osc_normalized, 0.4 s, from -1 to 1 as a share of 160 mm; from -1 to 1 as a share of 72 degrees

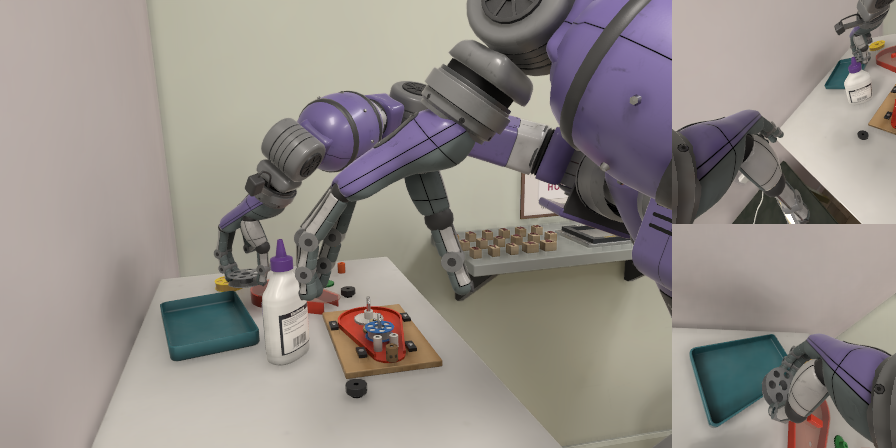R 649 -122 984, -1 0 -100, 81 -59 -1, 46, tips 15 16 124, 24 77 125, 6 76 125, -10 43 56. L 458 285 1108, 0 0 -100, -98 20 0, 96, tips 15 12 123, 21 -106 124, 4 -106 125, -13 -107 122. Base. Camera 491 721 1261, 1 -97 -23, -100 0 -5

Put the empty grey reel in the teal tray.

[0.333, -0.067, -0.259, -0.001, -0.001, -0.068, 0.38, 0.000, 0.000, 0.000, 0.000, 0.000, 0.000, 0.000, 0.000, 0.000, 0.000, 0.000, 0.000, 0.000, 0.000, 0.000, 0.000, 0.000, 0.000, -1.00, 0.000, 0.000, 0.000, 0.000, 0.000, 0.000, 0.000, 0.000, 0.000, 0.000, 0.000, 0.000, 0.000, 0.000, 0.000]
